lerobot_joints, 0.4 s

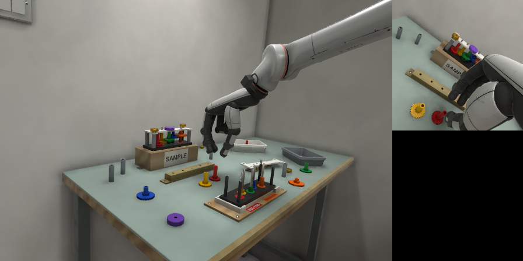R joints -28 6 102 3 38 -28, 586 335 899, 5 4 -100, 78 62 7, 22, tips 21 44 176, 34 87 178, 9 88 178, -14 57 94, -30 56 85. Torso joints 302. Base. Camera -83 515 1065, 97 -16 -17, -15 -99 7
{"j1.pos": -28.0, "j2.pos": 5.7, "j3.pos": 102.2, "j4.pos": 3.0, "j5.pos": 37.5, "j6.pos": -27.9, "grip.pos": 16, "thumb_x.pos": 21.5, "thumb_y.pos": 43.8, "thumb_z.pos": 176.3, "index_x.pos": 33.9, "index_y.pos": 86.7, "index_z.pos": 178.4, "middle_x.pos": 8.5, "middle_y.pos": 87.6, "middle_z.pos": 178.1, "ring_x.pos": -14.1, "ring_y.pos": 57.4, "ring_z.pos": 93.8, "little_x.pos": -30.2, "little_y.pos": 55.7, "little_z.pos": 84.9, "t1.pos": 301.6, "forward.pos": 0.0, "left.pos": 0.0, "turn_left.pos": 0.0}

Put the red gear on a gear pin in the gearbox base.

{"j1.pos": -28.0, "j2.pos": 6.8, "j3.pos": 105.4, "j4.pos": 6.0, "j5.pos": 32.6, "j6.pos": -28.6, "grip.pos": 14, "thumb_x.pos": 21.5, "thumb_y.pos": 46.0, "thumb_z.pos": 176.6, "index_x.pos": 33.8, "index_y.pos": 87.2, "index_z.pos": 177.8, "middle_x.pos": 8.6, "middle_y.pos": 86.1, "middle_z.pos": 177.6, "ring_x.pos": -14.1, "ring_y.pos": 56.4, "ring_z.pos": 93.9, "little_x.pos": -30.0, "little_y.pos": 55.8, "little_z.pos": 84.0, "t1.pos": 301.6, "forward.pos": 0.1, "left.pos": 0.0, "turn_left.pos": 0.0}
